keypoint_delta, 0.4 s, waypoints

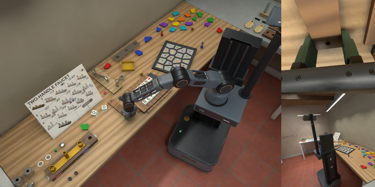R -90 1400 796, 0 100 -1, 68 0 73, 46. Base. Camera 1419, -1 82 57, 100 1 0

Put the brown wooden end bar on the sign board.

R502484500508500509492500491 B500500500
